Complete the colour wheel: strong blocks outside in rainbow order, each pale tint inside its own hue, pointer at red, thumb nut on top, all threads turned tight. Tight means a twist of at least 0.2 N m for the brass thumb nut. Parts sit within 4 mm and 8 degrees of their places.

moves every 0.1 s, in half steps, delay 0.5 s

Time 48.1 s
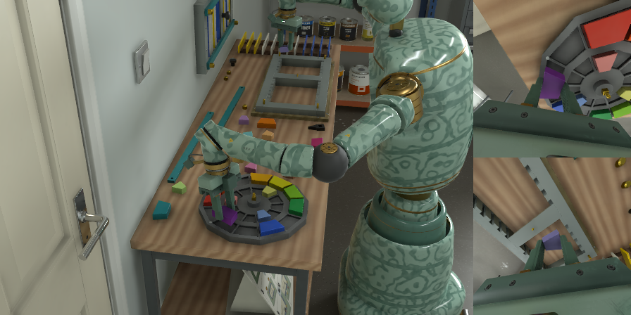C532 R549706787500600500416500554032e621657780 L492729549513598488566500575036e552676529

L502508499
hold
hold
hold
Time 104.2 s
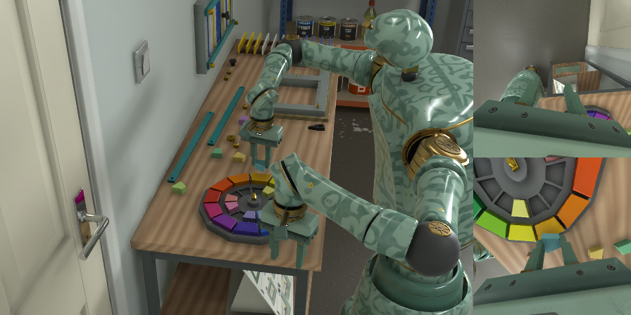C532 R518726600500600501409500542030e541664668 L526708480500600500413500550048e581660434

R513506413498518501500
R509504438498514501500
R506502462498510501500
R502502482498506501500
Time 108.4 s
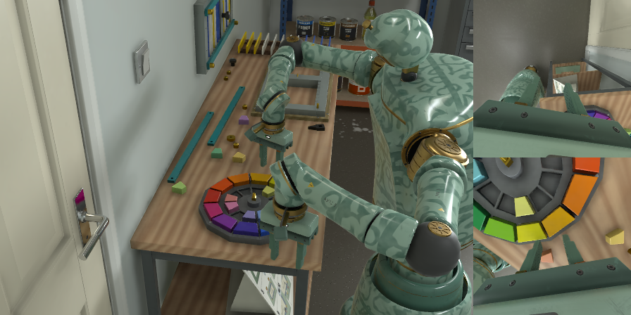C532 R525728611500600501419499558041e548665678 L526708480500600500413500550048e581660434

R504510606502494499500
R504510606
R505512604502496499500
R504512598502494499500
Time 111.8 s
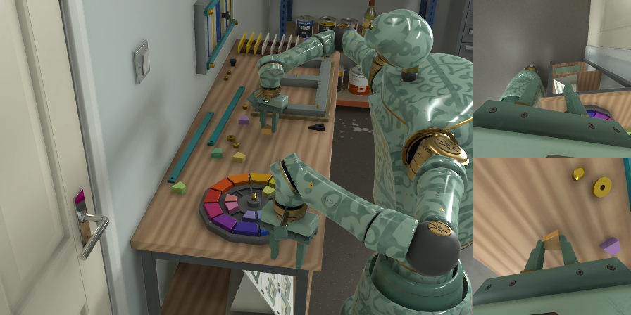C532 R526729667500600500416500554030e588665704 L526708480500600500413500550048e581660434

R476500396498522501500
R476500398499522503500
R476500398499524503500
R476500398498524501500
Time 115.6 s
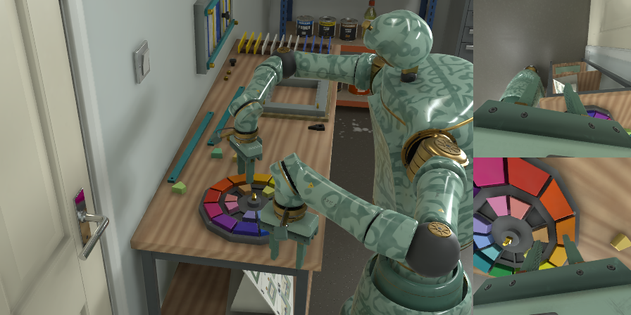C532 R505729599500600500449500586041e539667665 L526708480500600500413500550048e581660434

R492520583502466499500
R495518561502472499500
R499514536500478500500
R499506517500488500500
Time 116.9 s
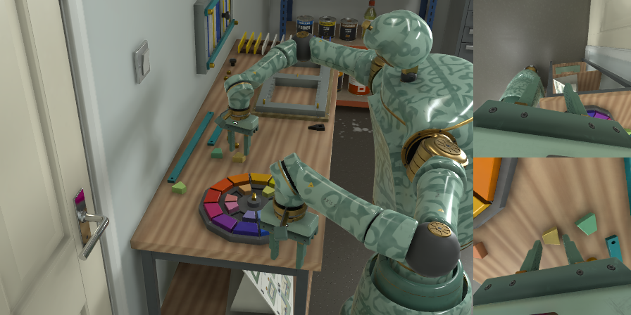C532 R502733637501600500412500548041e554665685 L526708480500600500413500550048e581660434

R503510501
R502502499500500500477
hold
R500498500
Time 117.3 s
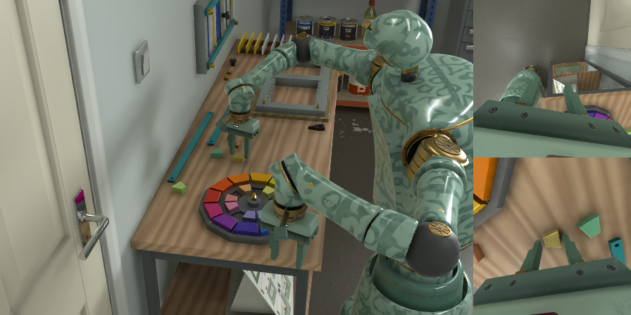C532 R502737636500600501412500548041e553667685 L526708480500600500413500550048e581660434

hold
hold
hold
R502496499
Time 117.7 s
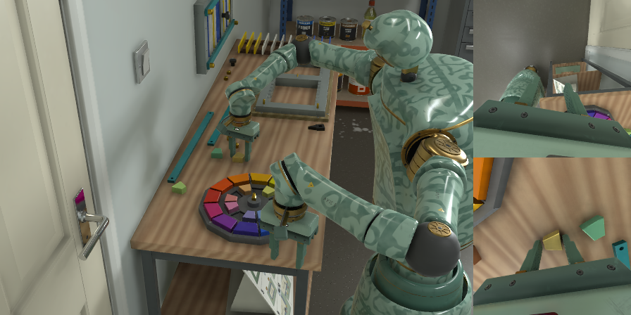C532 R503739636500600500412500547030e553668685 L526708480500600500413500550048e581660434

R502484499
R501466497500502500500
R504450486500510500500
R507442470500522500500
R514454449500538500500
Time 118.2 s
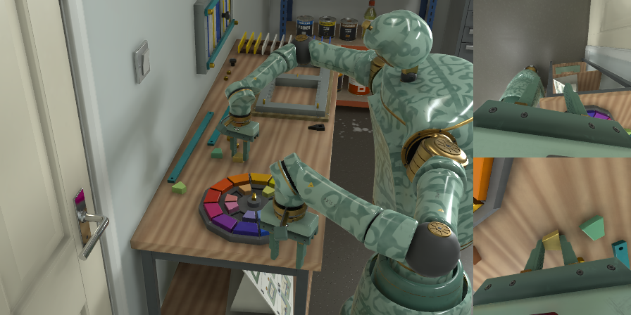C532 R503738636500600500412500547030e554668685 L526708480500600500413500550048e581660434

R519472432500550500500
R520488422498556501500
R521498419498560501500
R521500419498560501500
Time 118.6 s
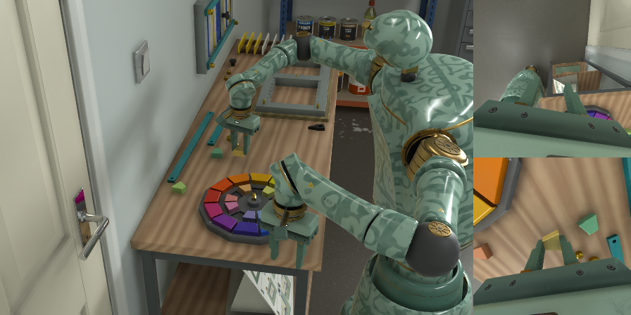C532 R503729633500600500416500554030e553664684 L526708480500600500413500550048e581660434

R521500419498560501500
R521502419500562500500
R524506420500560500500
R521508423498556501500
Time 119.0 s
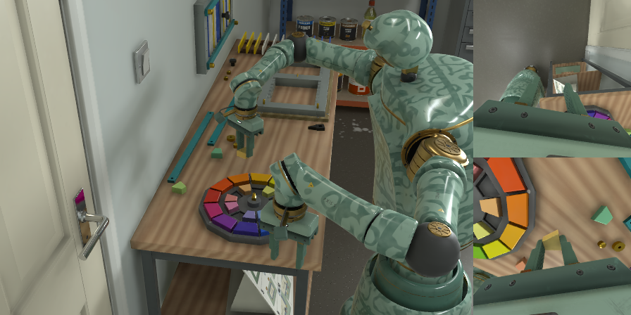C532 R507726617500600501445499583030e547665677 L526708480500600500413500550048e581660434

R519512432498552501500
R513510451498538501500
R509506472500522500500
R506502485500512500500
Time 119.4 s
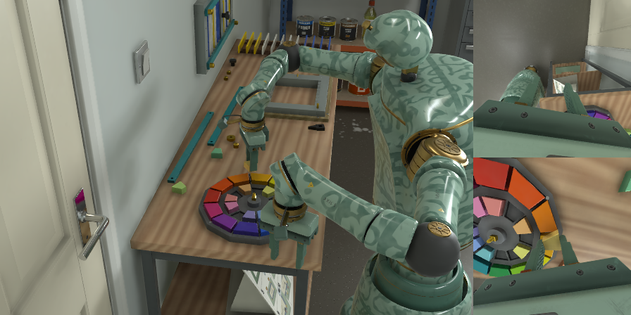C532 R512726600499600501487499599030e539669666 L526708480500600500413500550048e581660434

hold
hold
hold
hold
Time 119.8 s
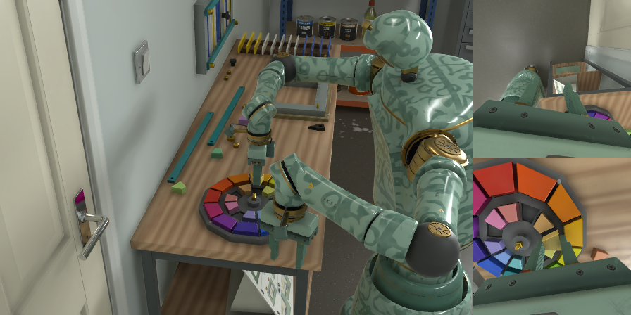C532 R515728589499600501516499599030e536673657 L526708480500600500413500550048e581660434

R500510500499500498500
R500520500499502496500
R500526500
R502526499
R502522499
R500516500500500500511
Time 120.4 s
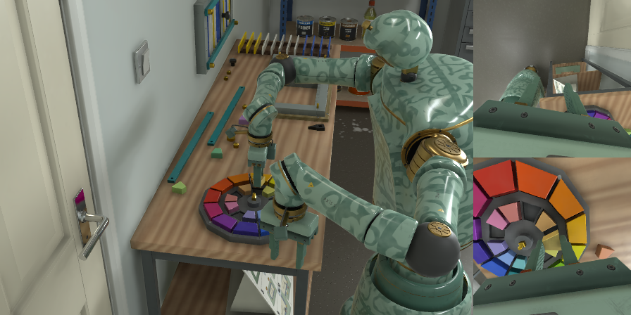C532 R515729588499600501518499598030e536674657 L526708480500600500413500550048e581660434

R502512499
hold
hold
hold
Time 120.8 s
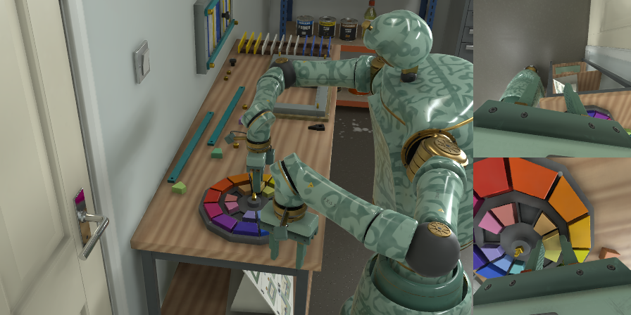C532 R515735588501600501519499598030e536677656 L526708480500600500413500550048e581660434

hold
R501484502
R500468506
R499462523499498503500
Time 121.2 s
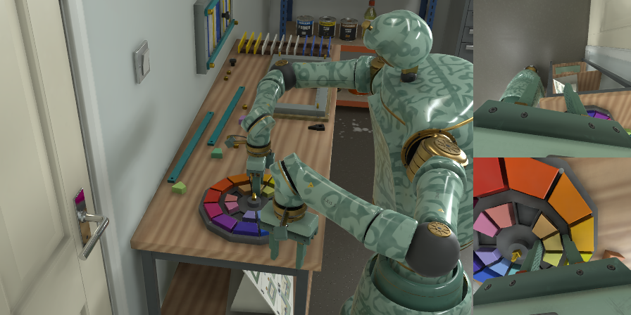C532 R515736588501600501519499598041e536678656 L526708480500600500413500550048e581660434

R498464545
R495476573500498500500
R491490594502496499500
R493500604502496499500
R494500608500496500500
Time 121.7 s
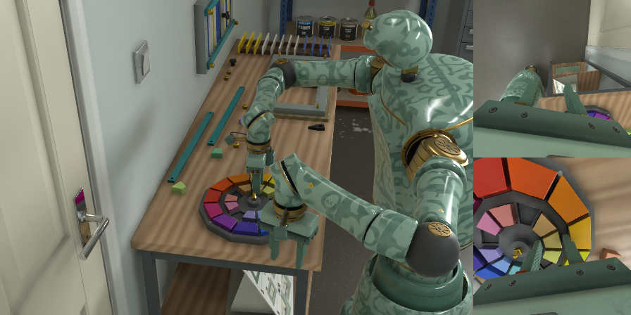C532 R515732589501600500518499598041e537675659 L526708480500600500413500550048e581660434

R494500608
R492500608502498499500
R492500608502496499500
R492498608503496501500
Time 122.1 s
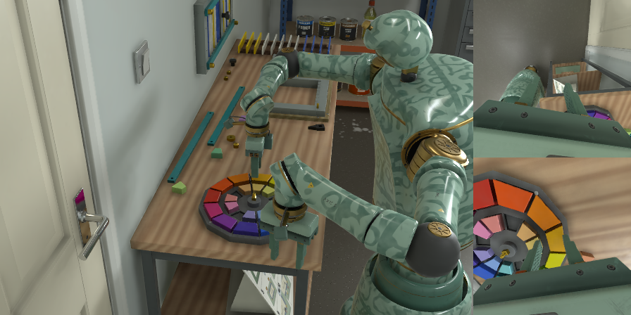C532 R513728606500600500516500599041e544671674 L526708480500600500413500550048e581660434

R494500608503496501500
R493500606
R493500606500498500500
R494502608500496500500
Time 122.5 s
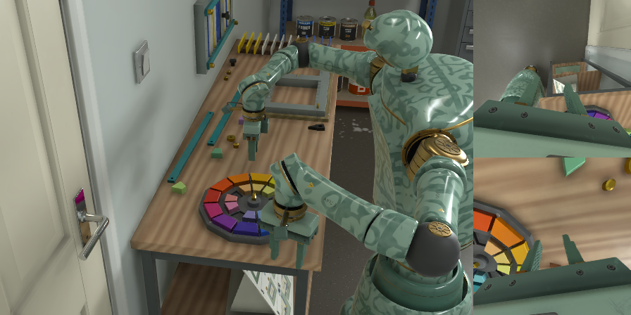C532 R512728629501600500514500599041e557669688 L526708480500600500413500550048e581660434

R494506608
R494508608502498499500
R494512608503496501500
R493514606503496501500
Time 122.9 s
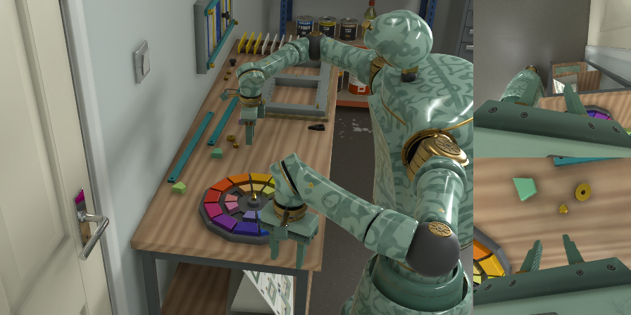C532 R510728652500600500511500599041e569668697 L526708480500600500413500550048e581660434

R495512599502496499500
R496512588
R496510565
R496506539501498502500
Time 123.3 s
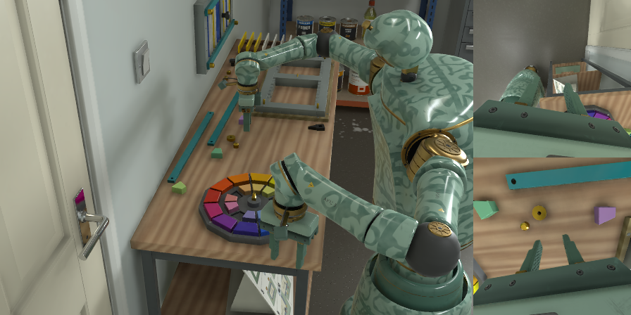C532 R509730676500600499509501600041e577668701 L526708480500600500413500550048e581660434

R498500518
hold
R500500500502500499500
hold
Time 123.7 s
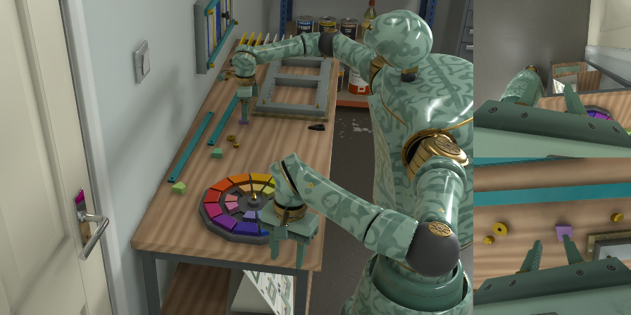C532 R507733696500600499507501600041e579669701 L526708480500600500413500550048e581660434

hold
R502498499
hold
hold
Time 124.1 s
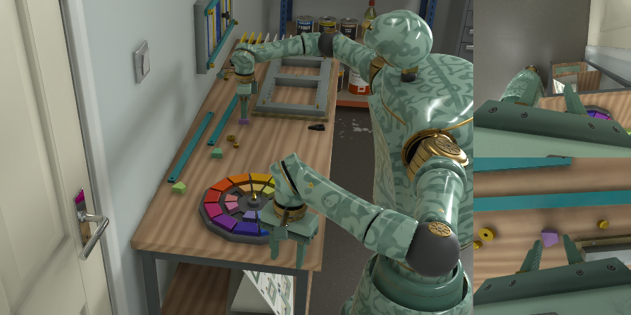C532 R507733700499600499506501600041e579669701 L526708480500600500413500550048e581660434

R501510497e497496499
R501522496
R501522496498498501500
R501518497
R502508499500500500500
R502502499
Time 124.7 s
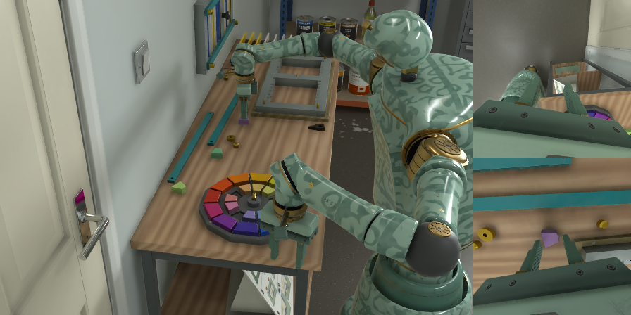C532 R507734700500600500506500600041e578669701 L526708480500600500413500550048e581660434

hold
R500500500500500500477
hold
hold
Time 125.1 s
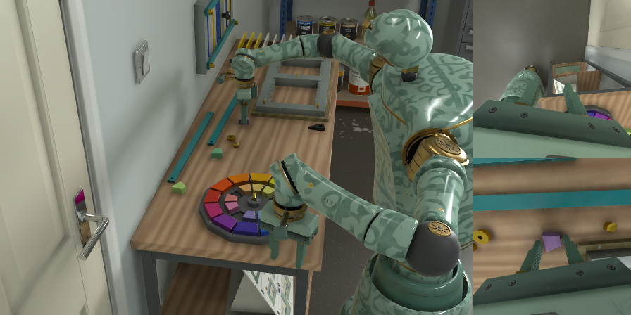C532 R507738699500600499505501600041e578670701 L526708480500600500413500550048e581660434

hold
R502496499
R502482499
R501466497
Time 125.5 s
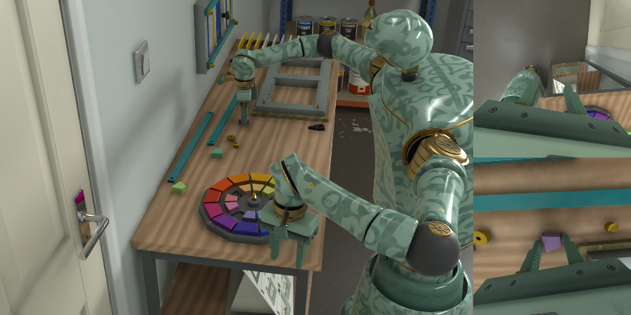C532 R507739699500600499505501600030e578670701 L526708480500600500413500550048e581660434

R500450481500504500500
R497442459500510500500
R495454430500512500500
R496474406500512500500
R495488396500514500500
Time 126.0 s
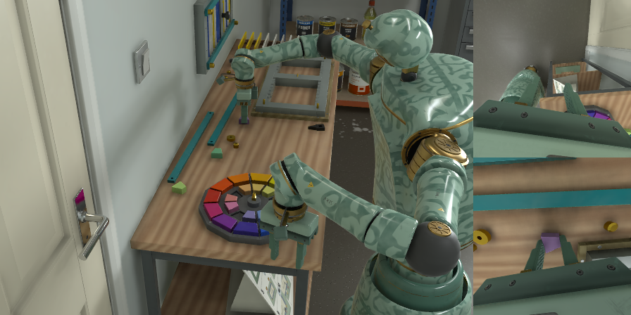C532 R507736699500600499505501600030e578669701 L526708480500600500413500550048e581660434

R495496392498514501500
R496500387498514501500
R496498387498514501500
R496500389498514501500e447500467
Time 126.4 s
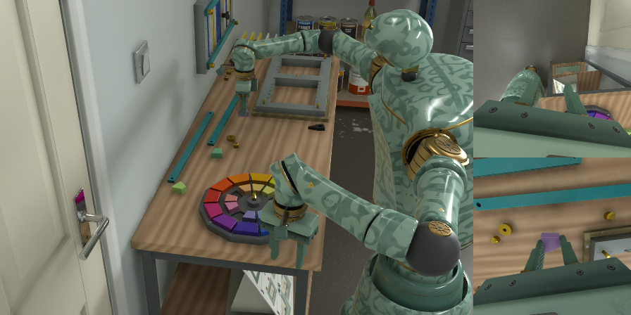C532 R506726687500600500512500599030e577666700 L526708480500600500413500550048e581660434

R495500390498514501500
R495498390498514501500
R496498389498514501500
R496498387498514501500
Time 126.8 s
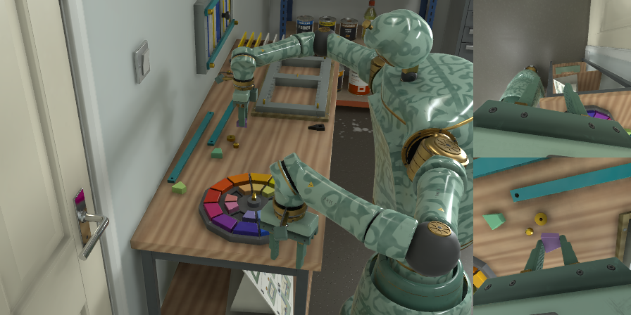C532 R505725664500600500523500597030e568667696 L526708480500600500413500550048e581660434

R496498387500514500500
R496500389500514500500
R496500389498514501500
R497500391498514501500
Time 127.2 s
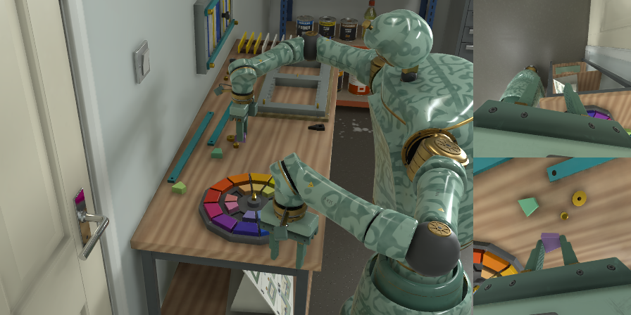C532 R504725640499600500533500594030e556668687 L526708480500600500413500550048e581660434

R497502391498514501500
R496504389498514501500
R496506389498512501500
R496506389500512500500
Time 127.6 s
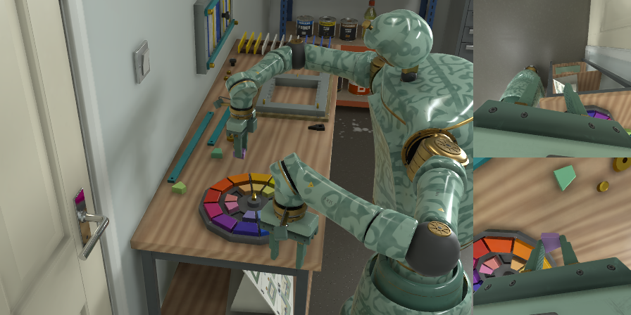C532 R503725616500600501543499590030e543670672 L526708480500600500413500550048e581660434

R497506391500514500500
R497506398498514501500
R497504408498514501500
R497502434498510501500
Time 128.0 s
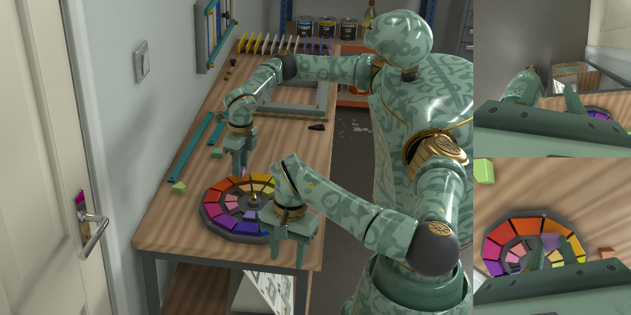C532 R502726592500600500552500585030e534672653 L526708480500600500413500550048e581660434

R499500460499508503500
R499500484
hold
hold
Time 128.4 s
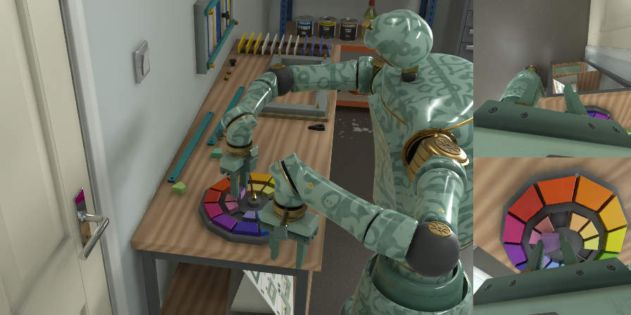C532 R501728568500600501561499580030e531674632 L526708480500600500413500550048e581660434

R500498500
hold
hold
hold
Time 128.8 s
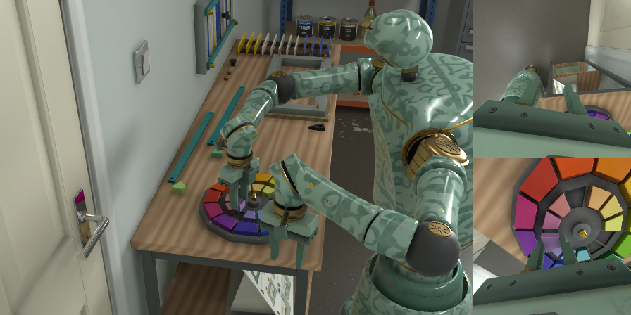C532 R501728561499600500565500576030e531674626 L526708480500600500413500550048e581660434

R502510499502500499500
R505522496
R505528496
R502528499499500498500
R500522500
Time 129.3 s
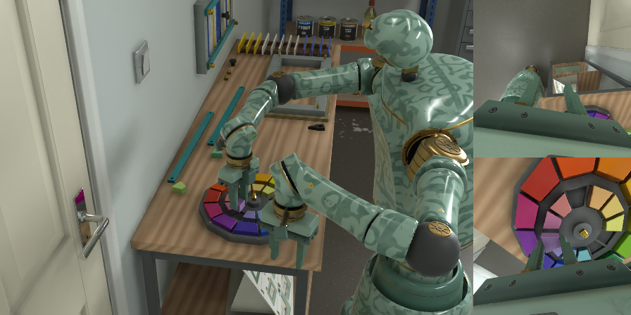C532 R501728560499600500565500576030e531674626 L526708480500600500413500550048e581660434

R502518499500500500511
hold
hold
hold
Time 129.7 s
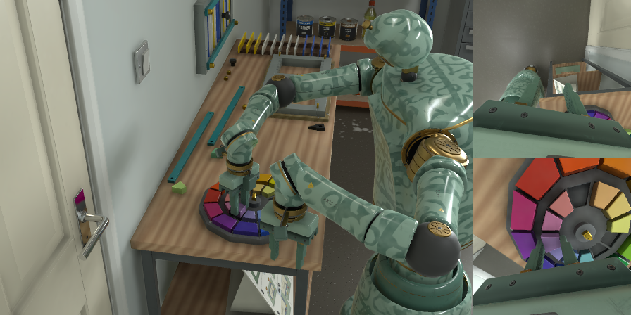C532 R501734560501600501565499576030e531677625 L526708480500600500413500550048e581660434

hold
hold
R501484502
R500470506
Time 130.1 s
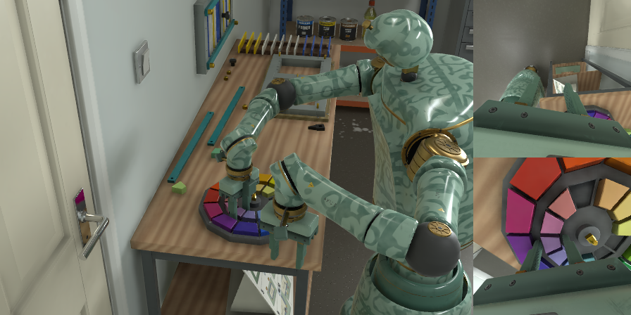C532 R501736560501600501565499576041e531679625 L526708480500600500413500550048e581660434

R497462522500494500500
R493464542500486500500
R485478568500484500500
R483494588500482500500
R483498599500482500500
R481498601500482500500
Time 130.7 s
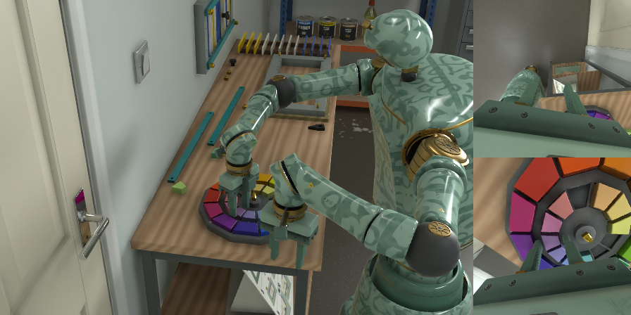C532 R501731562500600501563499577041e531676627 L526708480500600500413500550048e581660434

R481500601500482500500
R479500602500482500500
R479498602502482499500
R482500603502482499500
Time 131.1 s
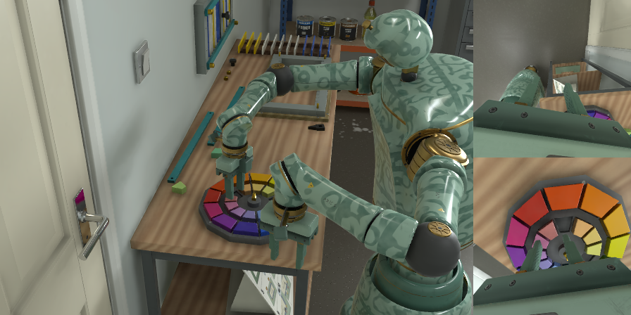C532 R497728580500600501553499585041e532672643 L526708480500600500413500550048e581660434

R482502603500482500500
R481504601500480500500
R481510601503480501500
R483514601503482501500
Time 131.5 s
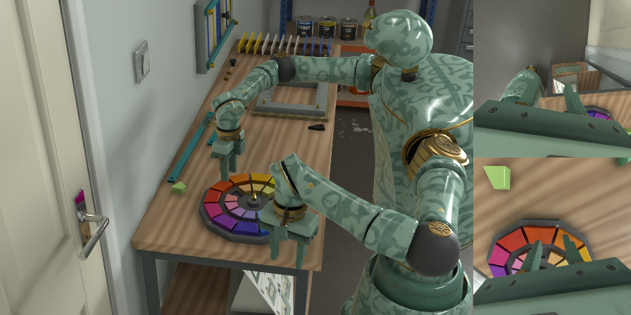C532 R493728602500600500540500592041e536670659 L526708480500600500413500550048e581660434

R484514596500482500500
R484514585500482500500
R489512563500486500500
R494506538500490500500
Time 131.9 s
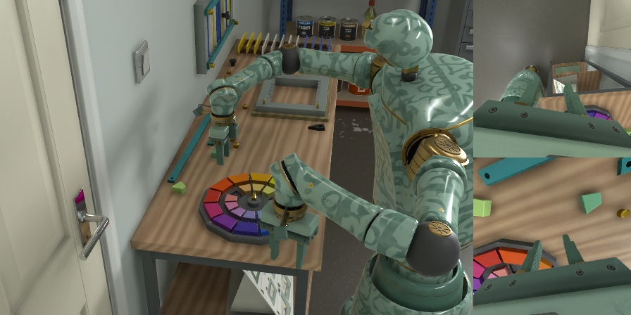C532 R489730624500600500526500596041e543669671 L526708480500600500413500550048e581660434

R498502518
R499500504503498501500
hold
R500498500500500500500
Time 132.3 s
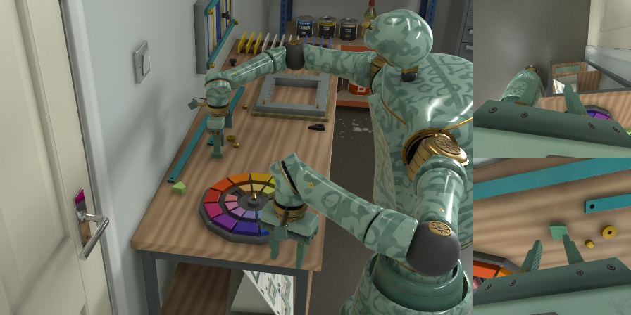C532 R485733642500600500514500599041e547670678 L526708480500600500413500550048e581660434

hold
hold
R502500499
hold
